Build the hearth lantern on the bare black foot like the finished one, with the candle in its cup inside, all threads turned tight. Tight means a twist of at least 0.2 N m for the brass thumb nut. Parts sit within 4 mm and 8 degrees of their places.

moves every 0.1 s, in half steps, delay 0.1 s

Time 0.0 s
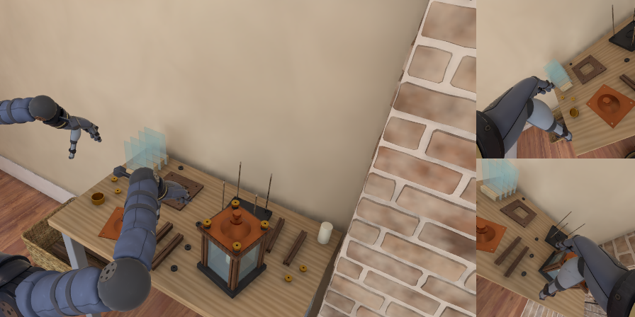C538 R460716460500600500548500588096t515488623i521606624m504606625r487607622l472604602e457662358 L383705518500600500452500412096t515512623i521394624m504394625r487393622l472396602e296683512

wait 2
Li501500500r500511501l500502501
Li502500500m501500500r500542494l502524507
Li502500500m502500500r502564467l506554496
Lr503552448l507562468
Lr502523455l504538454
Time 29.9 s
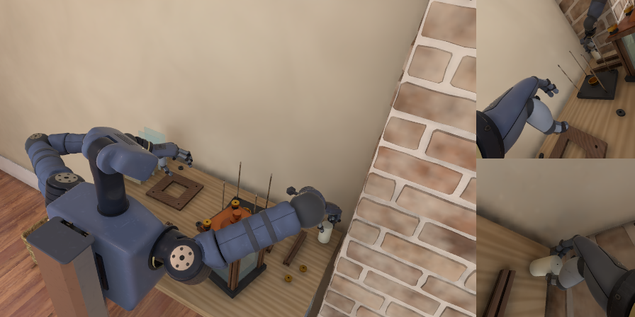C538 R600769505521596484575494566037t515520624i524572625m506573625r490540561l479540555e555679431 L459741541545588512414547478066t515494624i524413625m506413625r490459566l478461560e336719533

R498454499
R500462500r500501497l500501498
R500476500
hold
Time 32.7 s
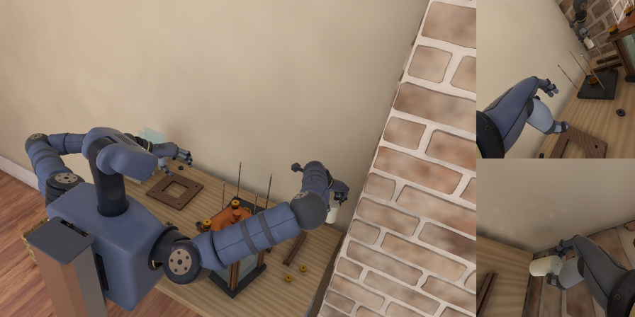C538 R600743505521596484575495566037t515520624i524572625m506572625r490542557l479540553e553671422 L459740541545588512414547478066t515494624i524413625m506413625r490459566l478461560e336719533

R500438500
R500422500
R499432502
R500456500
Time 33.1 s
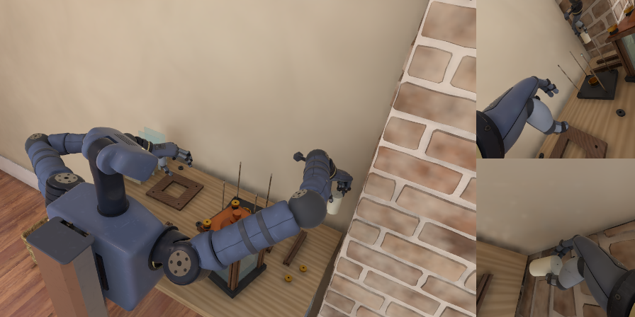C538 R600730505521596484575494566037t515520624i524572625m506572625r490542557l479540553e551668420 L459740541545588512414547478066t515494624i524413625m506413625r490459566l478461560e336719533

R500480500
R500494500
hold
hold
R500494500 L498496499
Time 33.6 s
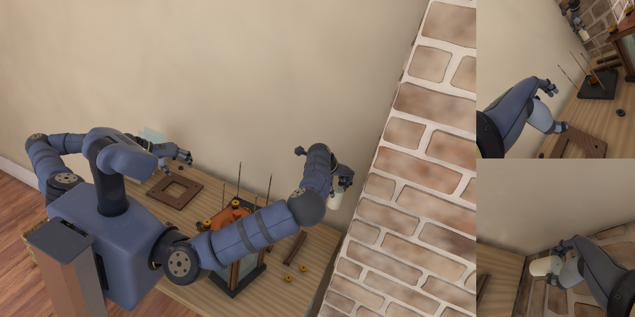C538 R600726505521596484575495566037t515520624i524572625m506572625r490542557l479540553e550666419 L459740541545588512414547478066t515494624i524413625m506413625r490459566l478461560e336719533

R500484500e500486500 L500486500e500484500
R498470499e500470500 L500472500e500468500
R498458499e500460500 L500458500e500460500
R500448497e498456499 L498448499e500456500
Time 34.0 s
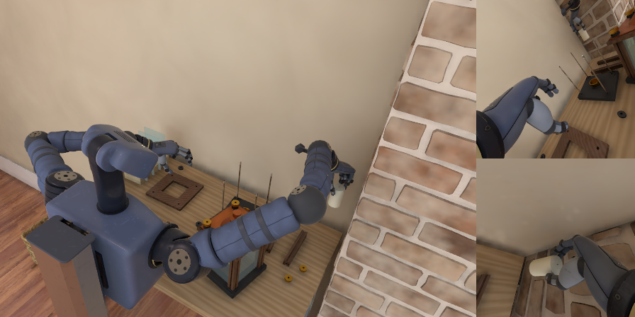C538 R600722505521596484575495566037t515520624i524572625m506572625r490542557l479540553e550661419 L459736541545588512414547478066t515494624i524413625m506413625r490459566l478461560e336713533

R500448500e498456499 L498450499e500456500
R500456500e500458500 L500458500e500458500
R500460500e500458500 L500460500e500458500
R500458500e500458500 L500458500e500458500
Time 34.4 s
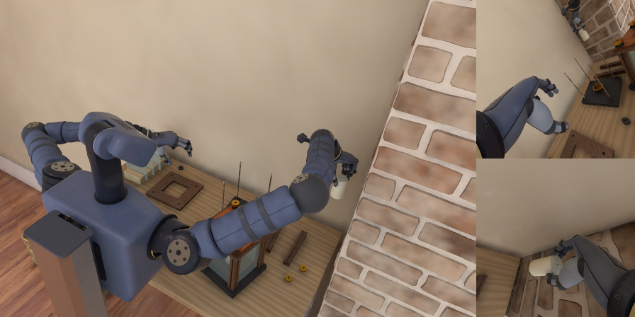C538 R600711505521596484575495566037t515520624i524572625m506572625r490542557l479540553e550651419 L459725541545588512414547478066t515494624i524413625m506413625r490459566l478461560e337703533

R498456499e500458500 L498456499e500458500
R498458499e500460500 L498460499e500460500
R500462500e500462500 L500462500e500462500
R500464500e502462501 L500464500e500462500
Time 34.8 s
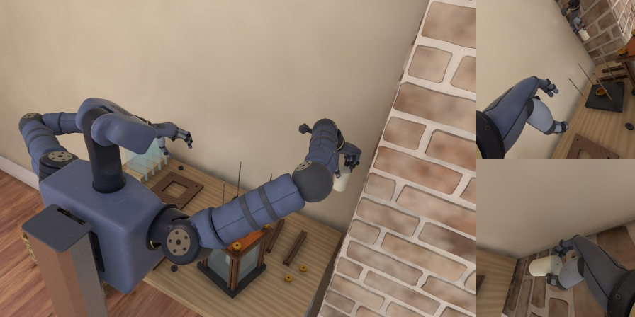C538 R600703505521596484575495566037t515520624i524572625m506572625r490542557l479540553e550644419 L459717541545588512414547478066t515494624i524413625m506413625r490459566l478461560e336697533

R500470500e502462501 L500472500e498464499
R500484500e502476501 L500486500e498478499
hold
hold
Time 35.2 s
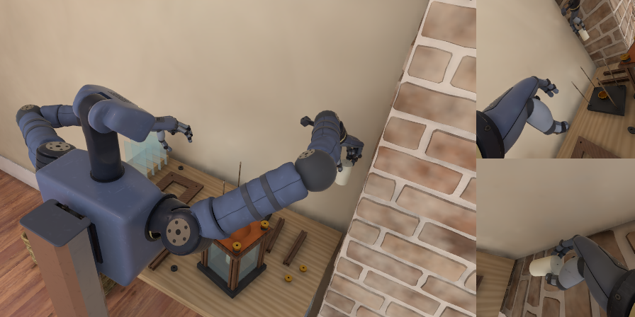C538 R600697505521596484575495566037t515520624i524572625m506572625r490542557l479540553e550637419 L459712541545588512414547478066t515494624i524413625m506413625r490459566l478461560e336690533

hold
hold
hold
R498502499 L498502499
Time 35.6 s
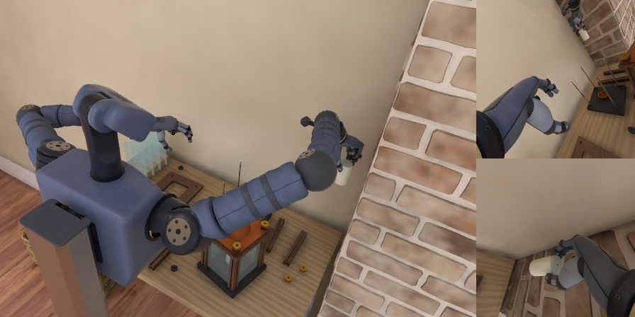C538 R600697505521596484575495566037t515520624i524572625m506572625r490542557l479540553e550637419 L459712541545588512414547478066t515494624i524413625m506413625r490459566l478461560e336690533

R498512499e500514500 L498512499e498514499
R498526499e500528500 L500526500e500528500
R500538500e500538500 L500538500e500538500
R502546501e502542501 L500546500e498542499
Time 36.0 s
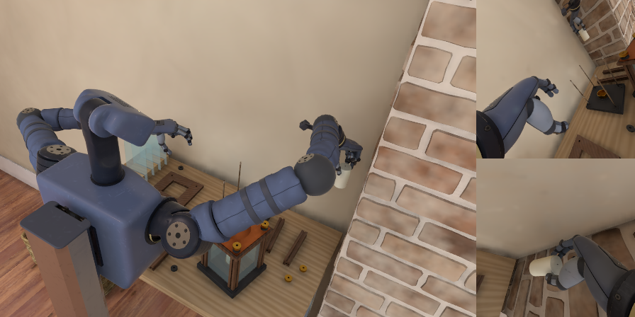C538 R600703505521596484575495566037t515520624i524572625m506572625r490542557l479540553e550642419 L459717541545588512414547478066t515494624i524413625m506413625r490459566l478461560e336695533

R500550500e502542501 L500550500e498544499
R498540499e500538500 L500542500e500540500
R498534499e500538500 L498536499e500538500
R498536499e500538500 L498538499e500538500
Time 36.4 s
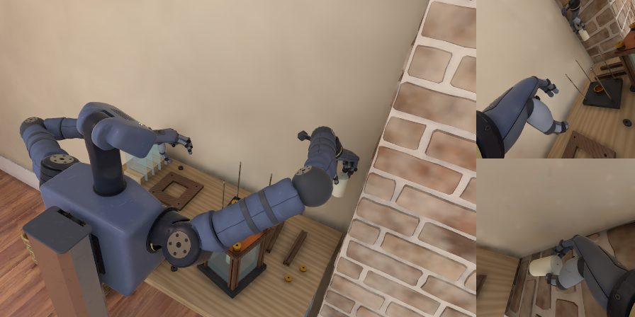C538 R600712505521596484575495566037t515520624i524572625m506572625r490542557l479540553e551649419 L459726541545588512414547478066t515494624i524413625m506413625r490459566l478461560e336702533

R500536500e499538502 L500538500e500538500
R500536500e499540502 L500538500e500538500
R500538500e500542500 L500538500e500540500
R500538500e500542500 L498540499e500542500
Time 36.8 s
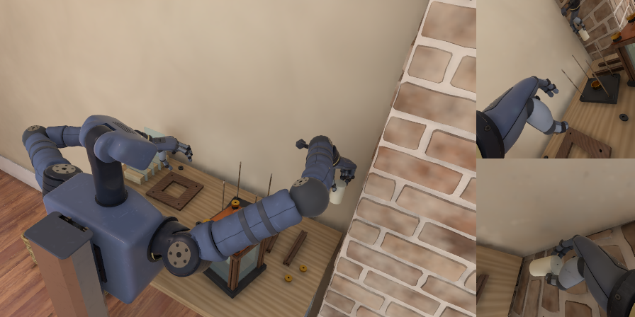C538 R600722505521596484575495566037t515520624i524572625m506572625r490542557l479540553e551660419 L459736541545588512414547478066t515494624i524413625m506413625r490459566l478461560e336713533

R500540500e500542500 L498542499e500542500
R498540499e500542500 L500542500e500542500
R498542499e500542500 L500540500e500542500
R500540500e500542500 L500540500e500542500
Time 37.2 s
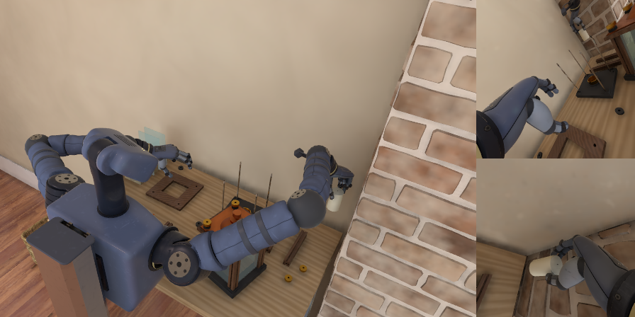C538 R600731505521596484575495566037t515520624i524572625m506572625r490542557l479540553e551670419 L459745541545588512414547478066t515494624i524413625m506413625r490459566l478461560e336722533

R500536500e500540500 L500538500e500540500
R500528500e498536499 L500530500e500536500
R498516499e498524499 L498516499e500524500
Re497508500
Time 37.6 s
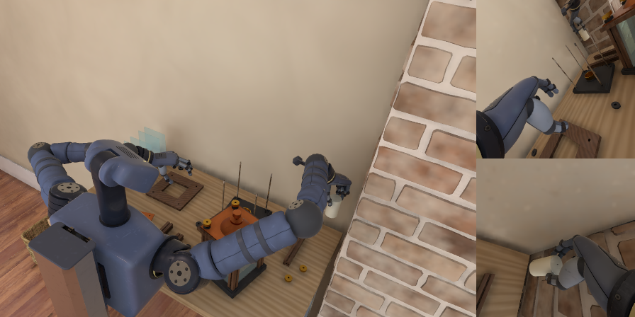C538 R600737505521596484575495566037t515520624i524572625m506572625r490542557l479540553e550676419 L459751541545588512414547478066t515494624i524413625m506413625r490459566l478461560e336728533

hold
hold
L500502500
hold
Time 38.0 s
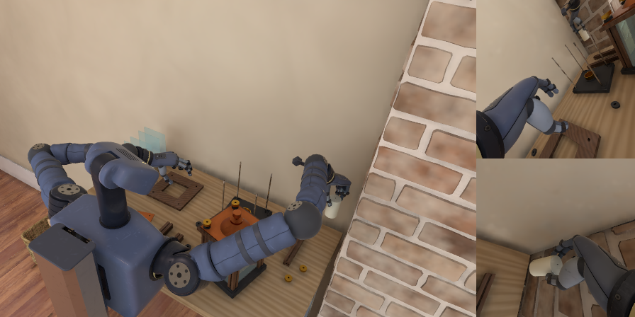C538 R600737505521596484575495566037t515520624i524572625m506572625r490542557l479540553e550677419 L459751541545588512414547478066t515494624i524413625m506413625r490459566l478461560e336730533

R500494500
R500480500
R500458500
R500434500e495492496
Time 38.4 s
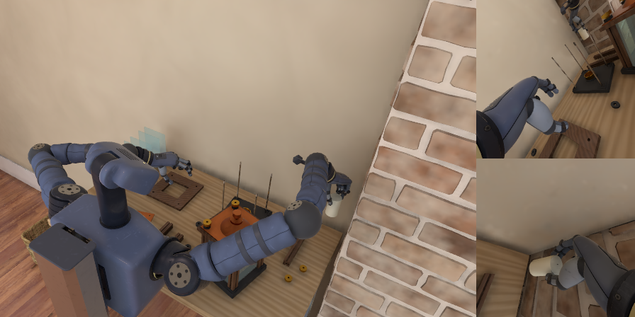C538 R600734505521596484575495566037t515520624i524572625m506572625r490542557l479540553e550676419 L459751541545588512414547478066t515494624i524413625m506413625r490459566l478461560e336730533

R497424500e499498494
R498440499e500498497
R501464498
R500484500
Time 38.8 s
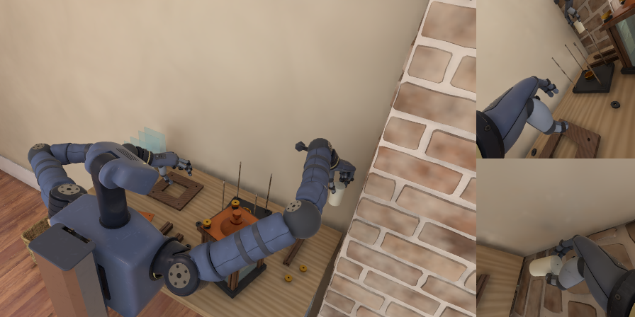C538 R600720505521596484575495566037t515520624i524572625m506572625r490542557l479540553e549675418 L459751541545588512414547478066t515494624i524413625m506413625r490459566l478461560e336730533

hold
hold
hold
R500484500
R500466500
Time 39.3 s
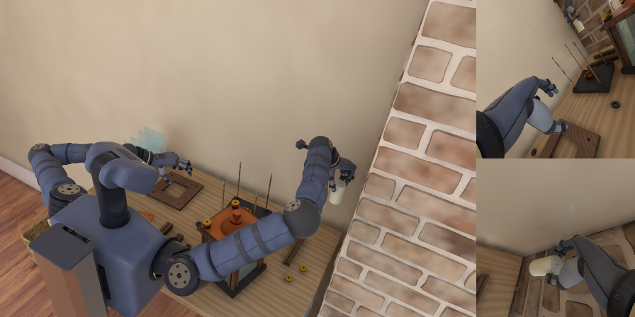C538 R600720505521596484575495566037t515520624i524572625m506572625r490542557l479540553e549675419 L459751541545588512414547478066t515494624i524413625m506413625r490459566l478461560e336730533

R500440500
R498424499
R498432499e492492511
R500456500e500504510
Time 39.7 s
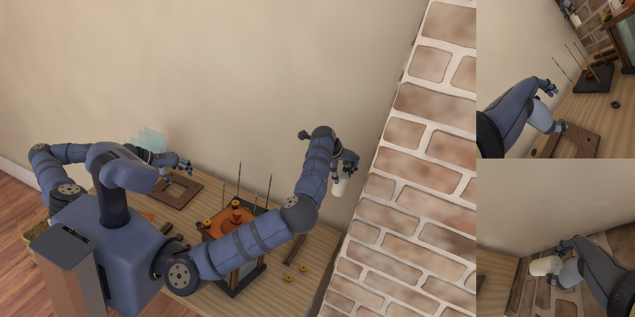C538 R600706505521597484575495566037t515520624i524572625m506572625r490542557l479540553e546672420 L459751541545588512414547478066t515494624i524413625m506413625r490459566l478461560e336730533

R502482501e502504507
R502494501
hold
hold
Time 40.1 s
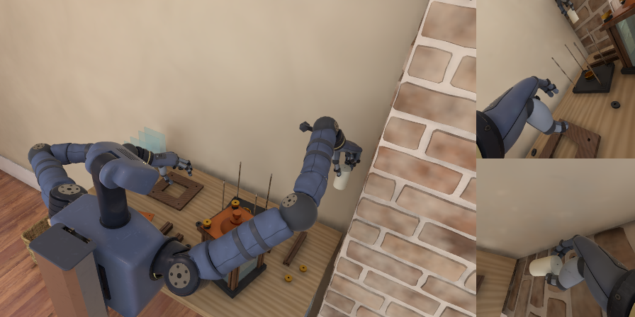C538 R600702505521597484575495566037t515520624i524572625m506572625r490542557l479540553e547672421 L459751541545588512414547478066t515494624i524413625m506413625r490459566l478461560e336730533

hold
hold
R500486500
R498466499
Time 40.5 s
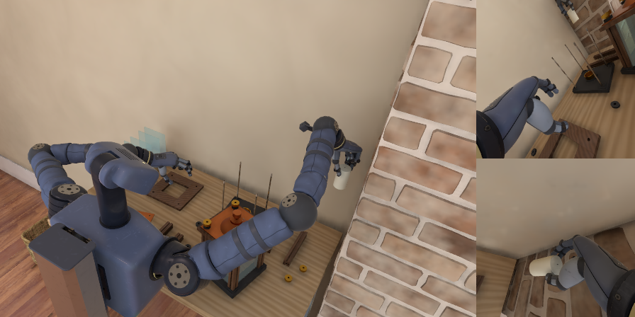C538 R600702505521596484575495566037t515520624i524572625m506572625r490542557l479540553e547672421 L459751541545588512414547478066t515494624i524413625m506413625r490459566l478461560e336730533

R498438499
R498422499e483488527
R500434500e488496526
R500458500e493498520
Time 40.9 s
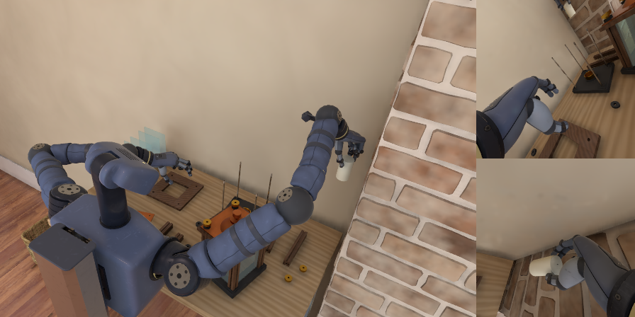C538 R600690505521597484575495566037t515520624i524572625m506572625r490542557l479540553e544670425 L459751541545588512414547478066t515494624i524413625m506413625r490459566l478461560e336730533

R501480498
hold
R500498500
hold
